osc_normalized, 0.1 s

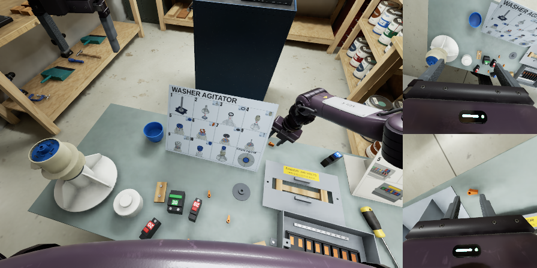R 609 -300 770, 11 16 -98, -54 -82 -19, 42. L 522 276 1243, 0 0 -100, 0 -100 0, 110. Base. Camera 130 3 1466, 58 3 -81, 5 -100 0

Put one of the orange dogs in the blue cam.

[-0.003, -0.009, -0.058, 0.000, 0.000, 0.000, 0.24, 0.000, 0.000, 0.000, 0.000, 0.000, 0.000, -1.00, 0.000, 0.000, 0.000]
